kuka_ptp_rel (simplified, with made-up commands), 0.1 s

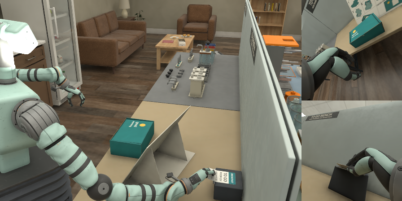R joints 22 31 4 50 20 29 23, 610 -515 84, 91 2 -41, 37 -49 79, 0, tips 12 36 103, 18 42 104, 3 48 105. L joints 19 76 -18 131 84 -71 42, 402 266 190, 0 0 -100, -86 50 0, 35, tips 13 -15 104, 18 -64 105, 4 -63 105. Torso joints 281. Base. Camera -210 -1126 878, 58 70 -41, 77 -64 -1

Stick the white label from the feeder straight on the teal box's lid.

R: PTP_REL {A1 -0.72, A2 -0.42, A3 0.82, A4 2.00, A5 0.44, A6 -1.52, A7 -0.33}
L: PTP_REL {A1 0.14, A2 -0.07, A3 -0.11, A4 -0.02, A5 -0.01, A6 -0.11, A7 0.08}
